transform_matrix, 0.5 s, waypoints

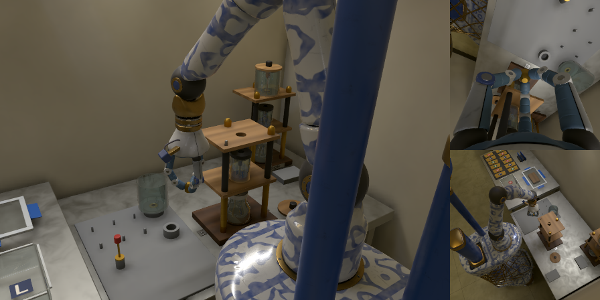R 396 92 203, 1 0 -100, 100 -3 1, 14, tips 0 -15 144, 13 7 144, -12 7 144. Base. Camera -299 462 676, 75 -51 -43, -55 -84 3
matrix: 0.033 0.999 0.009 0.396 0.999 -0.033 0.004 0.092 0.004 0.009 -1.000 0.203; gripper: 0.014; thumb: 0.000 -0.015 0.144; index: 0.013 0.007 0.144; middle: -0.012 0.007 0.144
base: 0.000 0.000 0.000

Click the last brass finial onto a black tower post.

matrix: 0.033 0.999 0.004 0.399 0.999 -0.033 0.002 0.031 0.002 0.004 -1.000 0.314; gripper: 0.000; thumb: 0.000 0.001 0.134; index: -0.009 -0.005 0.129; middle: 0.009 -0.006 0.128
